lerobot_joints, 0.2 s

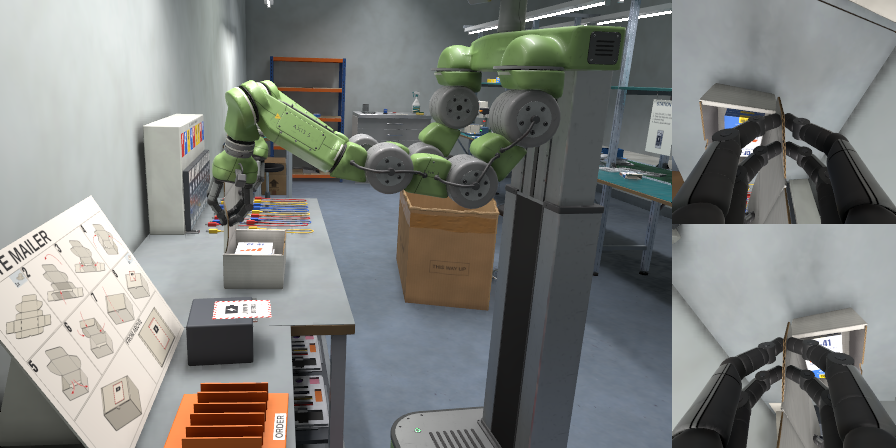R joints 5 26 60 39 136 143 -35, 658 -193 183, 24 18 -95, -92 35 -17, 0, tips 18 -4 147, 18 10 146, -18 8 146, -18 -6 146. L joints -6 38 48 33 63 -135 -112, 688 83 183, 20 -23 -95, 97 15 17, 0, tips 19 4 146, 18 -10 146, -18 -8 147, -18 6 146. Torso joints 624. Base. Camera 639 1260 478, -16 -95 -26, -99 16 3
{"right_j1.pos": 4.5, "right_j2.pos": 25.7, "right_j3.pos": 60.1, "right_j4.pos": 38.6, "right_j5.pos": 136.1, "right_j6.pos": 143.0, "right_j7.pos": -35.5, "right_grip.pos": 0, "right_thumb_x.pos": 18.4, "right_thumb_y.pos": -4.4, "right_thumb_z.pos": 146.9, "right_index_x.pos": 18.4, "right_index_y.pos": 9.6, "right_index_z.pos": 146.3, "right_middle_x.pos": -18.4, "right_middle_y.pos": 7.8, "right_middle_z.pos": 146.3, "right_ring_x.pos": -18.4, "right_ring_y.pos": -6.5, "right_ring_z.pos": 146.1, "left_j1.pos": -6.0, "left_j2.pos": 38.1, "left_j3.pos": 48.4, "left_j4.pos": 33.5, "left_j5.pos": 62.5, "left_j6.pos": -134.8, "left_j7.pos": -111.5, "left_grip.pos": 0, "left_thumb_x.pos": 18.7, "left_thumb_y.pos": 4.2, "left_thumb_z.pos": 146.3, "left_index_x.pos": 18.4, "left_index_y.pos": -10.1, "left_index_z.pos": 145.7, "left_middle_x.pos": -18.4, "left_middle_y.pos": -8.2, "left_middle_z.pos": 146.5, "left_ring_x.pos": -18.4, "left_ring_y.pos": 5.9, "left_ring_z.pos": 146.3, "t1.pos": 624.1, "forward.pos": 0.0, "left.pos": 0.0, "turn_left.pos": 0.0}

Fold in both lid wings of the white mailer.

{"right_j1.pos": 3.3, "right_j2.pos": 22.3, "right_j3.pos": 61.2, "right_j4.pos": 42.9, "right_j5.pos": 133.2, "right_j6.pos": 143.9, "right_j7.pos": -26.2, "right_grip.pos": 0, "right_thumb_x.pos": 18.3, "right_thumb_y.pos": 5.8, "right_thumb_z.pos": 142.0, "right_index_x.pos": 18.4, "right_index_y.pos": -4.4, "right_index_z.pos": 140.3, "right_middle_x.pos": -18.4, "right_middle_y.pos": -4.7, "right_middle_z.pos": 140.5, "right_ring_x.pos": -18.4, "right_ring_y.pos": 5.3, "right_ring_z.pos": 140.5, "left_j1.pos": -7.3, "left_j2.pos": 33.5, "left_j3.pos": 53.3, "left_j4.pos": 34.5, "left_j5.pos": 59.7, "left_j6.pos": -134.6, "left_j7.pos": -101.6, "left_grip.pos": 0, "left_thumb_x.pos": 18.7, "left_thumb_y.pos": -5.0, "left_thumb_z.pos": 141.9, "left_index_x.pos": 18.4, "left_index_y.pos": 1.0, "left_index_z.pos": 140.5, "left_middle_x.pos": -18.4, "left_middle_y.pos": 5.8, "left_middle_z.pos": 140.6, "left_ring_x.pos": -18.4, "left_ring_y.pos": -7.3, "left_ring_z.pos": 139.9, "t1.pos": 624.1, "forward.pos": -0.1, "left.pos": 0.0, "turn_left.pos": 0.0}
